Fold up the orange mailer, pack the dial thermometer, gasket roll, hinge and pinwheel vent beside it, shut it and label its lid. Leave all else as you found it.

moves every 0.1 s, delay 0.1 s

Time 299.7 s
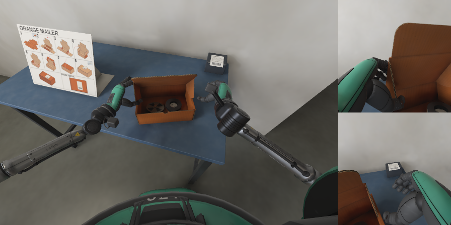C553 R539595349461569560566476571057t515511624i521583625m504583625r487584621l473583609e605581247 L469599352565552556508568427060t516482623i520407625m504408625r487413621l472410609e387570246 E495550

R510481514488490490500 Lt498477496i501515501r501502500
R504475517488488493500e508478531
R499470519487488495500e502481535
R496467520487487496500
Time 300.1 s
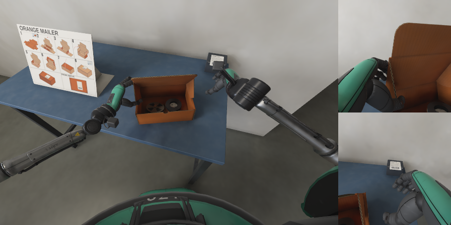C553 R544588355464584541551481584058t515510624i521583625m504584625r487584621l473586609e611571258 L469599352565552556508568427060t516483623i521407625m504408625r487413621l472410609e387570246 E495550

R492466519488487496500
R489468516488487496500
R484470511489486495500
R478473506491485493500 Lt497476495
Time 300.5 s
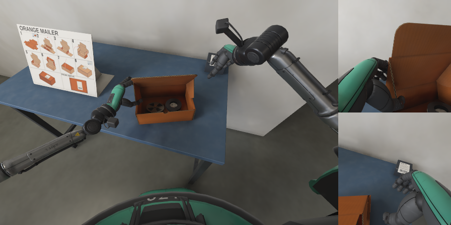C553 R541574362464592517533495594059t515510624i521583625m504584625r487584621l473586609e606566275 L469599352565552556508568427060t516483623i521407626m504408625r488413621l472410609e387570246 E495550

R472476500493485491500
R467478496494486491500
R463481493495486490500
R461485493495486490500
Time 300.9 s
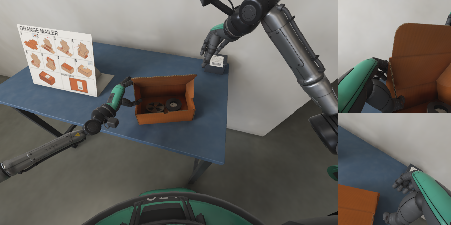C553 R530564362474597499511504599059t515510624i521583625m504584625r487584621l473586609e596560290 L469599352565552556508568427060t515482623i521407626m504408625r488413621l472410609e387570246 E495550

R460491494495487491500
R460498495496489492500
R461506496497492494500
R462511497498493495500
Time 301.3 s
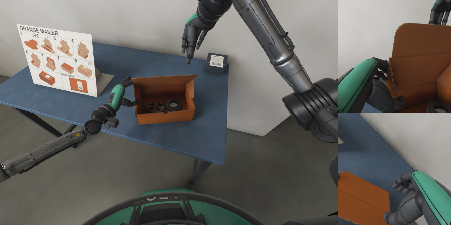C553 R513560358489599488493511599059t515510624i521583625m504584625r487584621l473586609e582555301 L469599352565552556508568427060t515483623i521407626m504408625r488413621l472410609e387570246 E495550

R463513498498494495500 Lt497477496m501516498
R464513498498494496500
R468512498499495496500
R475510498499496497500e482495505
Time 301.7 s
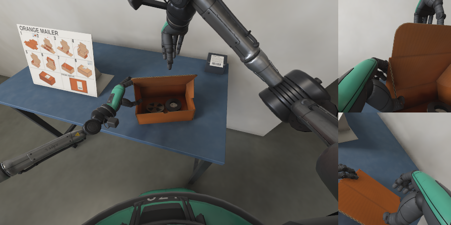C553 R497565357498599484484516597059t515510624i521583625m504584625r487584621l473586609e569554306 L469599352565552556508568427061t515483623i521407626m505408625r488413621l472410609e387570246 E495550

R486505499
hold
R500500500500500500500
hold
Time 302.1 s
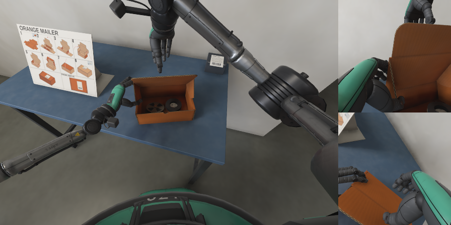C553 R491568357502598483481517597059t515510624i521583625m504584625r487584621l473586609e564553307 L469599352565552556508568427061t515483623i521407626m505408625r488413621l472410609e387570246 E495550

R500501498
R501505491
R502510484501500500500
R502514482503501500500
